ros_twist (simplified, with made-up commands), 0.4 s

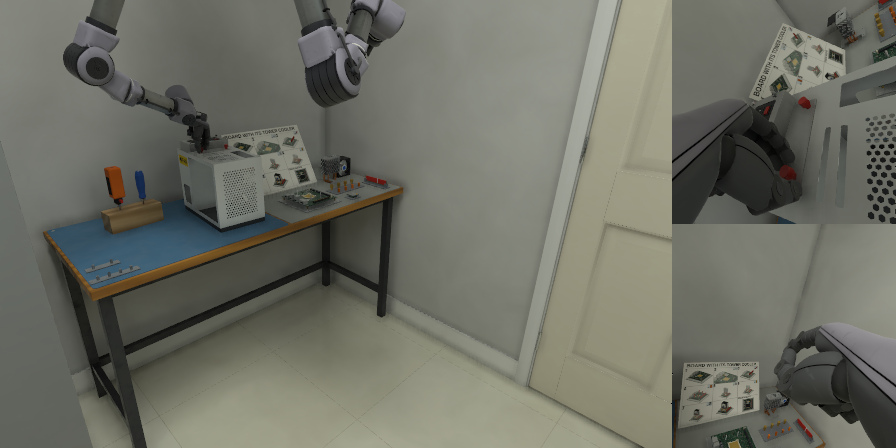R 418 -141 1331, 13 60 -79, 75 46 47, 0, tips 33 78 95, 26 110 121, 5 40 64, -11 38 58, -27 36 55. L 300 409 1023, 5 16 -99, -93 -36 -10, 20, tips 15 -29 125, 22 -64 125, 5 -64 125, -11 -40 66, -27 -38 59. Base. Camera -707 -829 1353, 78 50 -38, 54 -84 1

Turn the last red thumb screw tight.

right_twist: {linear: {x: 0.000, y: 0.000, z: 0.000}, angular: {x: 0.00, y: 0.00, z: 0.00}}
right_gripper: {position: 0.000}
right_thumb: {thumb_x: 0.000, thumb_y: 0.000, thumb_z: 0.000}
right_index: {index_x: 0.000, index_y: 0.000, index_z: 0.000}
right_middle: {middle_x: 0.000, middle_y: 0.000, middle_z: 0.000}
right_ring: {ring_x: 0.000, ring_y: 0.000, ring_z: 0.000}
right_little: {little_x: 0.000, little_y: 0.000, little_z: 0.000}
left_twist: {linear: {x: 0.003, y: 0.002, z: -0.001}, angular: {x: -0.12, y: -0.34, z: 2.04}}
left_gripper: {position: 0.020}
left_thumb: {thumb_x: 0.000, thumb_y: 0.000, thumb_z: 0.000}
left_index: {index_x: 0.000, index_y: 0.000, index_z: 0.000}
left_middle: {middle_x: 0.000, middle_y: 0.000, middle_z: 0.000}
left_ring: {ring_x: 0.000, ring_y: 0.000, ring_z: 0.000}
left_little: {little_x: 0.000, little_y: 0.000, little_z: 0.000}
cmd_vel: {linear: {x: 0.000, y: 0.000}, angular: {z: 0.000}}
